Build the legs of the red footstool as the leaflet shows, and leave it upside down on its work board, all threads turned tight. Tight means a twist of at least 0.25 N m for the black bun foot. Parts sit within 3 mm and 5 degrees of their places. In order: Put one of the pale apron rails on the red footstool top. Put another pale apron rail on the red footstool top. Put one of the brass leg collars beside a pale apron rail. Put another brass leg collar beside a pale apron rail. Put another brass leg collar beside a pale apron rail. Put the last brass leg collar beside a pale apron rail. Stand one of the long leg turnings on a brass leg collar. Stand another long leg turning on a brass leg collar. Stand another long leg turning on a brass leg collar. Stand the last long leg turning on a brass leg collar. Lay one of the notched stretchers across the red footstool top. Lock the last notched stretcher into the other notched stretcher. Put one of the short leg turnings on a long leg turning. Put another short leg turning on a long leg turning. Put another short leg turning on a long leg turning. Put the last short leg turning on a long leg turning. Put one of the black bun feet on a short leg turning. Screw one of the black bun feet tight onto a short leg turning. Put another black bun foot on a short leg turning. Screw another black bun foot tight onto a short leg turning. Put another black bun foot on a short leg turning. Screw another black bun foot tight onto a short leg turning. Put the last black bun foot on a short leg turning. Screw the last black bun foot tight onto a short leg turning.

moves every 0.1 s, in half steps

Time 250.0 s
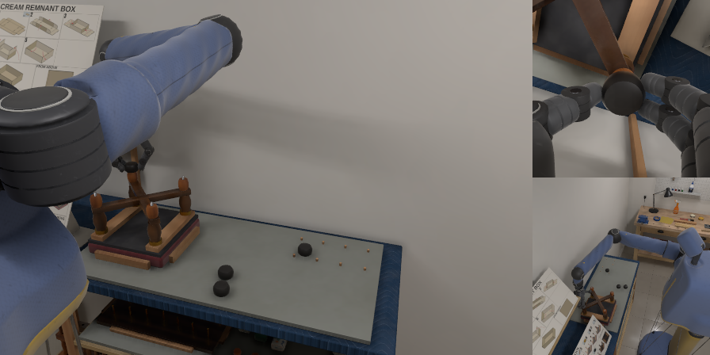C525 R389642586499600500401499510037t500470676i515529678m485529677e470534516

R498496494499598498500t500513496i500489497m500489497
R496496495500596500500
R496496495500596500500e495526504
R496496495499594498500e494508502
R496496495499590498500e490502504
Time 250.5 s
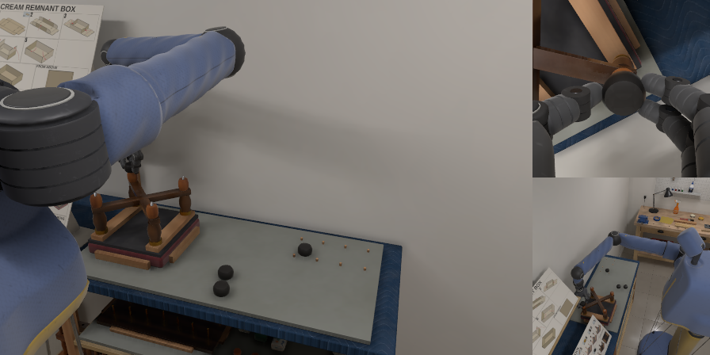C525 R389642585499600500440499580037t500470676i515530678m485529677e471541516

R495496497499580498500t500509498i500491498m500492498e489482502
R497496497500548500500t500503499i500497499m500498499e490472501
R497496497502518499500t500499500i500501500m500501500
R499496498500502500500t500498500i500502500m500502500e491492502
R498498501500486500500t500497500i500503500m500503500
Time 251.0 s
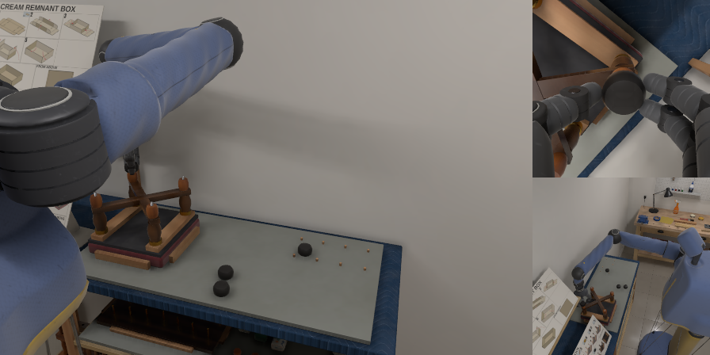C525 R389642585499600500473499596041t500468676i515532678m485531677e470536516

R497498500500452500500t500496500i500504500m500504500
R497498500500418500500m500503500
R499498498500404500500t500497500m500502500e484468500
R499496498500402500500m500502500
R499496498500404500500i500501500
